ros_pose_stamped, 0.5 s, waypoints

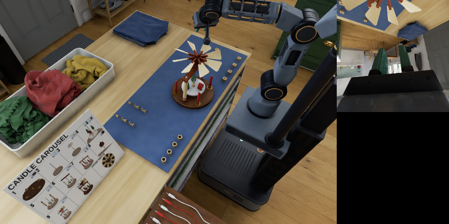R 449 42 455, 40 -40 -82, 71 71 -1, 28. Base. Camera 66 910 1083, 32 -50 -81, -84 -54 0
pose: {position: {x: 0.4494, y: 0.0419, z: 0.4549}, orientation: {x: 0.364, y: 0.883, z: -0.117, w: 0.273}}
gripper: {position: 0.0285}
base: {forward: 0.0000, left: 0.0000, turn_left: 0.000}

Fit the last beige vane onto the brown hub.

finished: true
